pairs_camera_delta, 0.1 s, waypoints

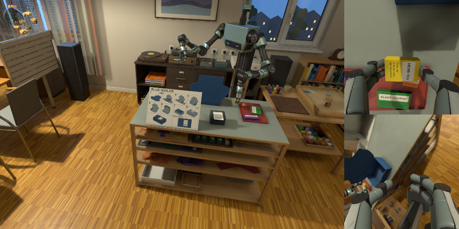R 121 -571 2117, 7 100 3, -46 0 89, 38, tips 0 -28 145, 12 27 146, -12 27 147. L 605 -135 1869, -3 84 54, 24 -52 82, 64, tips 0 42 145, 12 -39 147, -12 -39 147. Base. Camera 1754, 3 -84 -54

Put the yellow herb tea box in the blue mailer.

R: position x=-1 y=+0 z=+0 grip=-1 thumb thumb_x=+0 thumb_y=+0 thumb_z=+0 index index_x=+0 index_y=-1 index_z=+0 middle middle_x=+0 middle_y=+0 middle_z=+0 | L: position x=-56 y=-60 z=+51 rotation rx=+0.6 ry=+1.8 rz=+1.7 grip=-14 thumb thumb_x=+0 thumb_y=-10 thumb_z=-1 index index_x=+0 index_y=+8 index_z=-1 middle middle_x=+0 middle_y=+8 middle_z=-1 | base forward=+0 left=+0 turn_left=+0.0
